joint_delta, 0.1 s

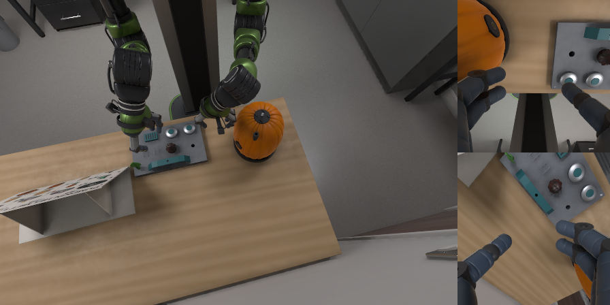R joints -10 6 126 -26 -99 -147, 497 -198 296, 1 2 -100, -82 57 0, 49, tips 0 -34 146, 12 32 146, -12 32 147. L joints -20 8 107 41 -103 121, 453 7 213, -8 0 -100, -8 -100 1, 62, tips 0 40 145, 12 -39 147, -12 -39 146. Torso joints 746. Base. Camera 840 -45 959, -35 9 -93, 23 97 1

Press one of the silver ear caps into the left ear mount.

R530512496508499468499t500500500i500500500m500500500 L407473460493548423501t500500500i500500500m500500500 B500500500
